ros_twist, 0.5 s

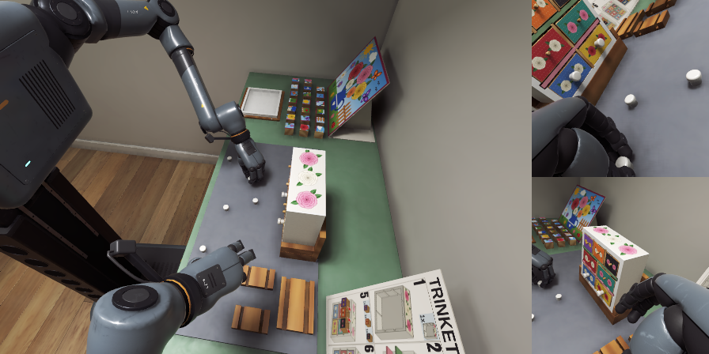R 454 -178 240, -20 37 -91, 88 48 1, 74, tips 17 1 124, 28 92 125, 6 92 125, -13 40 66. L 479 205 31, 0 0 -100, -70 72 0, 8, tips 16 -35 123, 25 -59 125, 6 -58 124, -13 -40 64. Base. Camera 547 -357 719, -1 64 -77, 100 4 2

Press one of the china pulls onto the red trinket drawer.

right_twist: {linear: {x: 0.000, y: 0.000, z: 0.000}, angular: {x: 0.00, y: 0.00, z: 0.00}}
right_gripper: {position: 0.074}
right_thumb: {thumb_x: 0.000, thumb_y: 0.000, thumb_z: 0.000}
right_index: {index_x: 0.000, index_y: 0.000, index_z: 0.000}
right_middle: {middle_x: 0.000, middle_y: 0.000, middle_z: 0.000}
right_ring: {ring_x: 0.000, ring_y: 0.000, ring_z: 0.000}
left_twist: {linear: {x: 0.000, y: 0.000, z: 0.023}, angular: {x: 0.00, y: 0.00, z: 0.00}}
left_gripper: {position: 0.000}
left_thumb: {thumb_x: 0.000, thumb_y: 0.000, thumb_z: 0.000}
left_index: {index_x: 0.000, index_y: 0.003, index_z: 0.000}
left_middle: {middle_x: 0.000, middle_y: 0.000, middle_z: 0.000}
left_ring: {ring_x: 0.000, ring_y: -0.001, ring_z: -0.009}
cmd_vel: {linear: {x: 0.000, y: 0.000}, angular: {z: 0.000}}
